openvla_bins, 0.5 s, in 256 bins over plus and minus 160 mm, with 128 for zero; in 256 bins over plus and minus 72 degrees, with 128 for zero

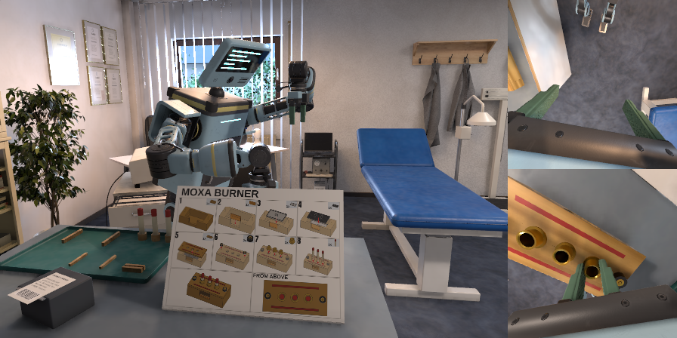R 22 161 1190, 2 98 21, -82 13 -56, 25. L 185 -205 1572, 1 98 21, 47 -19 86, 110. Base. Camera 512, -1 -98 -21

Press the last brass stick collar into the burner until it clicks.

128 137 130 128 128 128 39 128 128 128 128 128 128 255 128 128 128
